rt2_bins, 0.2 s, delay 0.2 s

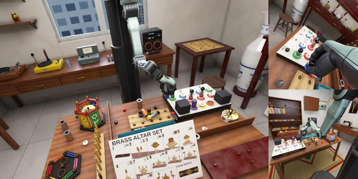R 572 -82 182, 0 -1 -100, 46 89 -1, 17, tips 18 37 149, 31 74 151, 8 72 150, -13 52 68. Base. Camera 1174 -711 818, -71 42 -56, 56 82 -10

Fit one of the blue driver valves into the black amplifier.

0 135 166 127 128 128 146 250 128 128 128 128 128 128 128 128 128 128 128 128 128 128 128
